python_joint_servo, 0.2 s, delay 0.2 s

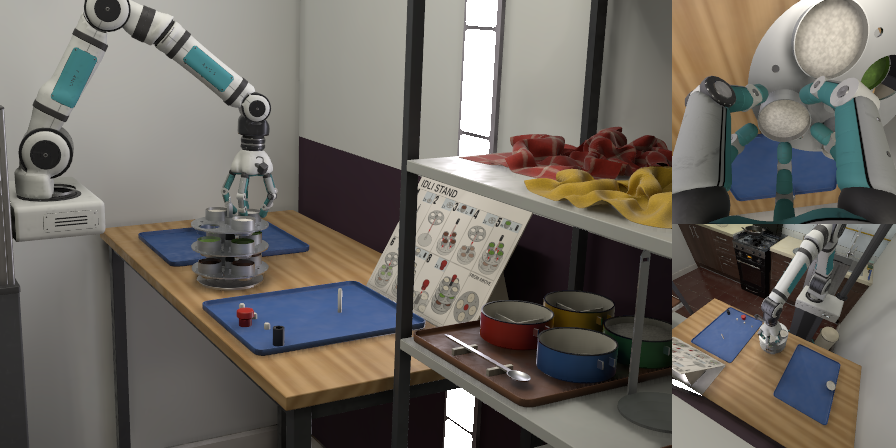R joints 13 18 111 -2 53 -131, 520 -115 175, -5 -1 -100, -47 88 2, 62, tips 0 -39 147, 37 -12 146, 23 31 146, -23 33 146, -37 -12 146. Torso joints 724. Base. Camera -348 -2233 707, 45 86 -24, 89 -46 2
arm.servo_j([0.235, 0.319, 1.941, -0.026, 0.929, -2.285])
arm.gripper.move(0.062)
arm.move_thumb(0.000, -0.039, 0.147)
arm.move_index(0.037, -0.012, 0.146)
arm.move_middle(0.023, 0.031, 0.146)
arm.move_ring(-0.023, 0.033, 0.146)
arm.move_little(-0.037, -0.012, 0.146)
torso.move(0.724)
base.move(0.000, 0.000, 0.000)

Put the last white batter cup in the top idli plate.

arm.servo_j([0.112, 0.258, 1.930, -0.012, 0.988, -2.154])
arm.gripper.move(0.066)
arm.move_thumb(0.000, -0.041, 0.146)
arm.move_index(0.040, -0.013, 0.146)
arm.move_middle(0.025, 0.033, 0.147)
arm.move_ring(-0.025, 0.033, 0.146)
arm.move_little(-0.039, -0.013, 0.146)
